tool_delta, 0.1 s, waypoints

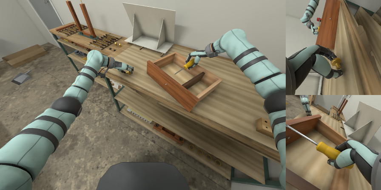R 265 361 475, -18 98 -13, -56 1 83, 0, tips 12 33 103, 19 45 104, 4 41 103. L -99 433 520, 29 85 44, -96 26 14, 37, tips 12 -15 104, 20 -64 105, 5 -65 106. Base. Head 0 42. Camera 464, 0 80 60, 100 0 0

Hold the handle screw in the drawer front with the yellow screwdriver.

R498501511t504514494i497488495m500499500 L495498493499499499512t501509500i500496500m500496500 B500500501 E501500
